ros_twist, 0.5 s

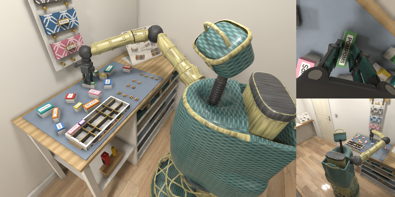R 863 -269 66, 14 1 -99, 7 -100 0, 28. Base. Camera 195 574 768, 18 -73 -66, -96 -27 3

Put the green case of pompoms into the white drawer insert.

twist: {linear: {x: -0.003, y: 0.001, z: 0.081}, angular: {x: 0.00, y: 0.00, z: 0.00}}
gripper: {position: 0.022}
cmd_vel: {linear: {x: 0.000, y: 0.000}, angular: {z: 0.000}}
